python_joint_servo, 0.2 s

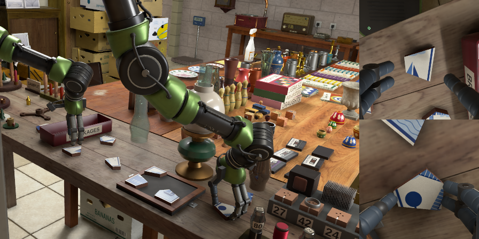R joints 19 13 52 35 -87 54, 467 -290 801, 0 0 -100, 14 -99 0, 59, tips 0 -38 145, 12 39 147, -12 37 147. L joints -29 -33 103 -36 -90 -59, 207 224 846, 0 0 -100, 8 100 0, 67, tips 0 43 146, 12 -41 147, -12 -41 147. Torso joints 816. Base. Camera -172 -964 1380, 53 78 -34, 84 -53 9
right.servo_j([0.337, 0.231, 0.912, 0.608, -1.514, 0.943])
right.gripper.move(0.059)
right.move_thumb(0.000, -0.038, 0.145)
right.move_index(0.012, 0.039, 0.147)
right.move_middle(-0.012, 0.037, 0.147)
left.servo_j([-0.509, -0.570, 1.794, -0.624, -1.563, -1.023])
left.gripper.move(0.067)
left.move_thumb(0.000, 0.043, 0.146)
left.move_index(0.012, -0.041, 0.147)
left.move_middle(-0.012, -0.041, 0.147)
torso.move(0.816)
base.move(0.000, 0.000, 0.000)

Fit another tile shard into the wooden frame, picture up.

right.servo_j([0.338, 0.220, 0.947, 0.607, -1.534, 0.956])
right.gripper.move(0.045)
right.move_thumb(0.000, -0.027, 0.144)
right.move_index(0.012, 0.029, 0.146)
right.move_middle(-0.012, 0.027, 0.146)
left.move_index(0.012, -0.042, 0.147)
